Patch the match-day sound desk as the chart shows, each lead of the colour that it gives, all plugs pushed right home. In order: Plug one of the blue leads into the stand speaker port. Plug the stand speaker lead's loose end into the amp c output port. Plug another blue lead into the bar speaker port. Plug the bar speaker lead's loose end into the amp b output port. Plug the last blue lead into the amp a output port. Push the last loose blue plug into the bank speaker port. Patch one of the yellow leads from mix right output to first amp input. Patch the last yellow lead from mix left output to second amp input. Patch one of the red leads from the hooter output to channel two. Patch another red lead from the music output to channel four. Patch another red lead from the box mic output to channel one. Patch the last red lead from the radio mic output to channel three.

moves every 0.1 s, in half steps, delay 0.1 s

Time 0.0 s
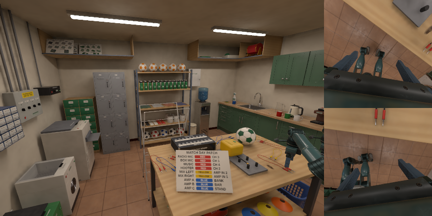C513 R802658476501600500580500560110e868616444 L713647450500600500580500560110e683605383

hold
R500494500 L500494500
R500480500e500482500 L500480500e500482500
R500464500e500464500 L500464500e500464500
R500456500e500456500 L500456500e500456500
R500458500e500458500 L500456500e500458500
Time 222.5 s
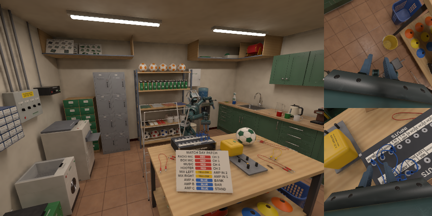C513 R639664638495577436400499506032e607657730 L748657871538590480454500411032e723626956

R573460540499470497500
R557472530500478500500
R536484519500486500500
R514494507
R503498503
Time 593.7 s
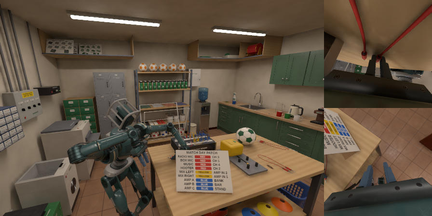C513 R473639440540590483460500408031e387599411 L523712565439570536449500414013e520638601

L493460499499500498500
L493448499498500496500
R502502504500500500520 L493436499496500493500
R507506517501494497500 L496424497494500485500
R516512537501488497500 L501412493489498476500e476458543
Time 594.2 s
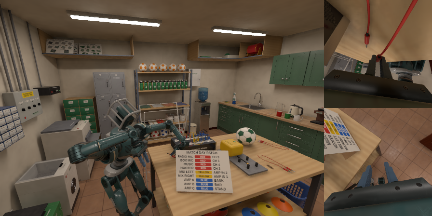C513 R474639442541590484462501408045e388599411 L522696565444576534449501414013e517631609

R528522562502482495500 L508400489484498468500e471456546
R537530583502476492500 L511394487482498460500e465458549
R540534592501472490500 L513392486480496456500e465464544
R542534596501472490500 L514388483479496457500e467468536
R543534599503472489500 L514390483479496459500e471472530
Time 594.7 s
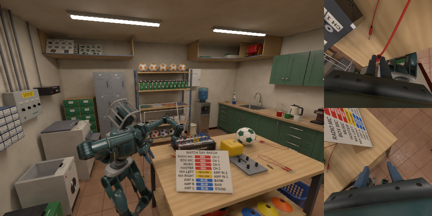C513 R484647464550587495483504401051e402594415 L524667561477596517453504412013e508620621

R546538605502468487500 L515392485479496457500e474476523
R547538606501468486500 L516390484479496457500e477474517
R546536607501470486500 L515386482477496458500e481472511
R546534605500470484500 L517384477476496456500e482470505
R544534601500472484500 L518386474477496458500e486468499
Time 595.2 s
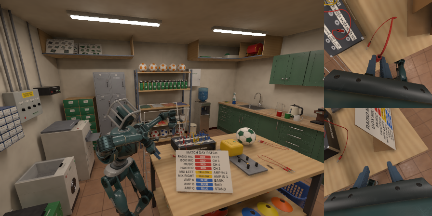C513 R496657493559580511513504401051e425592426 L529635556518598495458503409013e502613625

R543534599500472484500 L519386471483498461500e493460483
R545534598499474482500 L518388467488500466500e496452472
R547540597498478485500 L517394468496500472500e495444462
R551546593500482488500 L514402472502500478500e495442455
R554560573501488493500 L513414474507500484500e496446452
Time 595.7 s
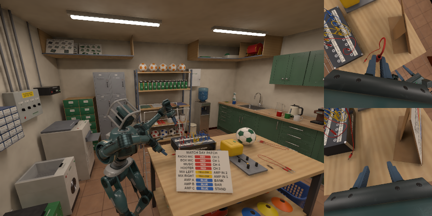C513 R509668521565572525535501406051e447598443 L533605548546588487460507409013e500599617

R553568551500496496500 L511428478509500488500e494450453
R542556527 L507450484507500492500
R526536511 L505470493504500495500
R513518502 L501484497504500498500
R504506500
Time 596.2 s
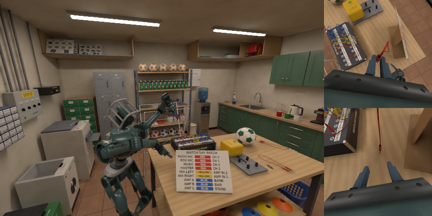C513 R518681528566571526537500407051e457608451 L535592544551586492461516409013e499591609

hold
hold
hold
hold
hold
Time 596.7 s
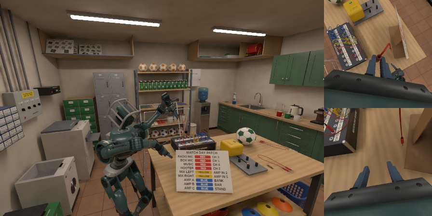C513 R518681528566571526537500407051e457608451 L535592544551585493461516409013e499590608

hold
hold
hold
hold
hold
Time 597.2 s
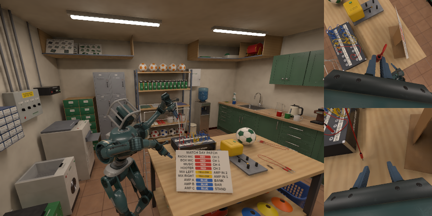C513 R518681528566571526537500407051e457608451 L535592544551585493461516409013e499591608

hold
hold
hold
hold
hold
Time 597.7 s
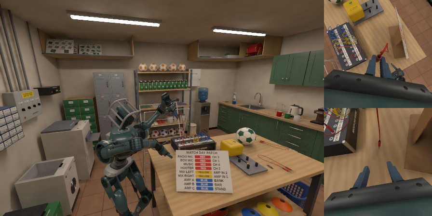C513 R518681528566571526537500407051e457608451 L535592544551585493461516409013e499591608

hold
hold
hold
hold
hold
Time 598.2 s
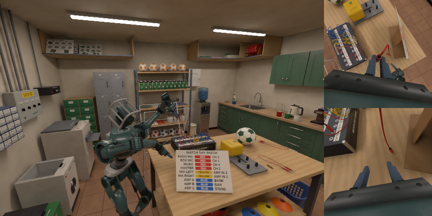C513 R518681528566571526537500407051e457608451 L535592544551585493461516409013e499591608

hold
hold
hold
hold
hold
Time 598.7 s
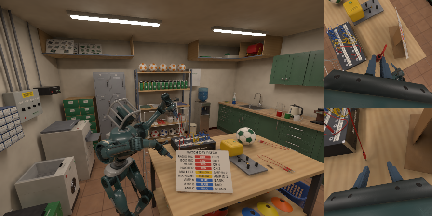C513 R518681528566571526537500407051e457608451 L535592544551585493461516409013e499591608

hold
hold
hold
hold
hold
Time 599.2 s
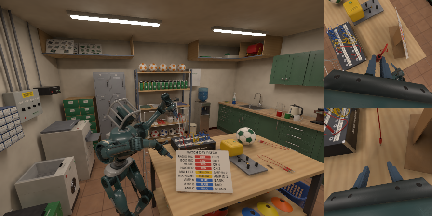C513 R518681528566571526537500407051e457608451 L535592544551585493461516409013e499591608

hold
hold
hold
hold
hold
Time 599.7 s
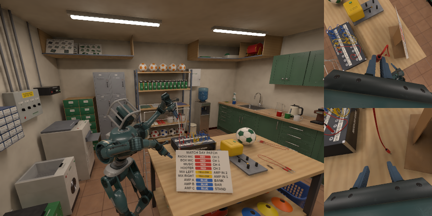C513 R518681528566571526537500407051e457608451 L535592544551585493461516409013e499591608

hold
hold
hold
hold
hold
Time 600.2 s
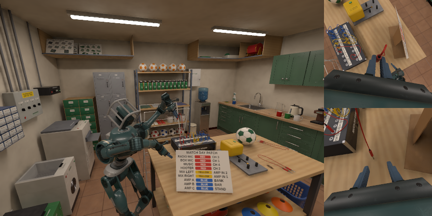C513 R518681528566571526537500407051e457608451 L535592544551585493461516409013e499591608

hold
hold
hold
hold
hold
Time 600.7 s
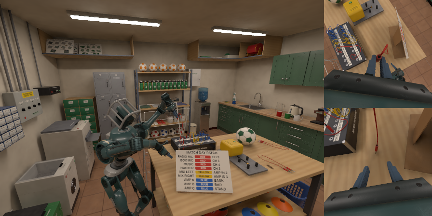C513 R518681528566571526537500407051e457608451 L535592544551585493461516409013e499591608

hold
hold
hold
hold
hold
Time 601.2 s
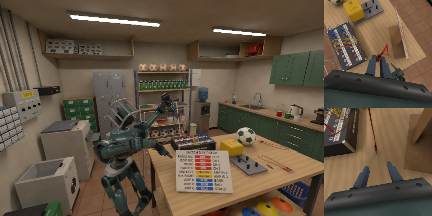C513 R518681528566571526537500407051e457608451 L535592544551585493461516409013e499591608

hold
hold
hold
hold
hold
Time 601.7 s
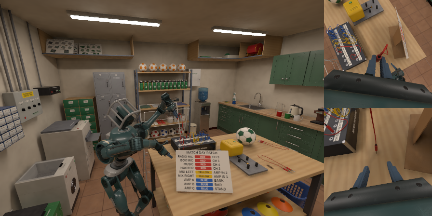C513 R518681528566571526537500407051e457608451 L535592544551585493461516409013e499591608

hold
hold
hold
hold
L499498498
L497496499
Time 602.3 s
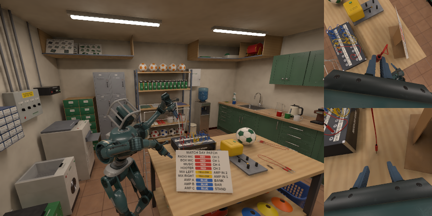C513 R518681528566571526537500407051e457608451 L535592544551585493461516409013e499590608

L494490497
L493488495
L490488494
L490490494e487488498
L490494494e483486502
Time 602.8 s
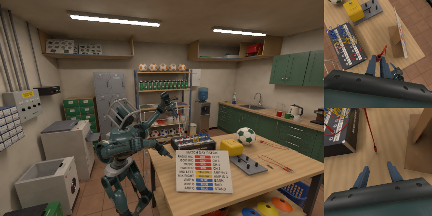C513 R518681528566571526537500407051e457608451 L533590543551585493461516409013e497588607

L488496495e488488502
L488498495e493492499
L490500494
L492502493
L493504495
